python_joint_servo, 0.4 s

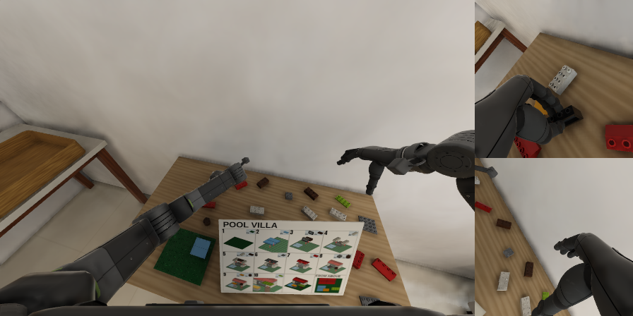R joints -2 66 19 127 71 -81 13, 368 -368 326, 0 0 -100, 96 26 0, 96, tips 15 -12 123, 21 106 124, 4 106 125, -13 107 122, -28 104 102. L joints 42 3 -60 64 1 -95 103, 515 81 42, 0 0 -100, -58 -82 0, 11, tips 15 -32 124, 24 -57 126, 7 -58 125, -10 -40 60, -21 -41 54. Torso joints 374. Base. Head 0 47. Camera 72 -3 725, 68 0 -73, 0 -100 0
right.servo_j([-0.033, 1.160, 0.329, 2.210, 1.235, -1.409, 0.228])
right.gripper.move(0.096)
right.move_thumb(0.015, -0.012, 0.123)
right.move_index(0.021, 0.106, 0.124)
right.move_middle(0.004, 0.106, 0.125)
right.move_ring(-0.013, 0.107, 0.122)
right.move_little(-0.028, 0.104, 0.102)
left.servo_j([0.725, 0.057, -1.052, 1.110, 0.011, -1.653, 1.804])
left.gripper.move(0.011)
left.move_thumb(0.015, -0.032, 0.124)
left.move_index(0.024, -0.057, 0.126)
left.move_middle(0.007, -0.058, 0.125)
left.move_ring(-0.010, -0.040, 0.060)
left.move_little(-0.021, -0.041, 0.054)
torso.move(0.374)
base.move(0.000, 0.000, 0.000)
head.move(0.000, 0.820)

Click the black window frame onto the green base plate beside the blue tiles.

left.servo_j([0.756, 0.087, -1.050, 1.214, 0.045, -1.746, 1.787])
left.gripper.move(0.000)
left.move_thumb(0.017, -0.049, 0.119)
left.move_index(0.022, -0.048, 0.123)
left.move_middle(0.006, -0.051, 0.122)
left.move_ring(-0.010, -0.041, 0.057)
left.move_little(-0.022, -0.042, 0.051)
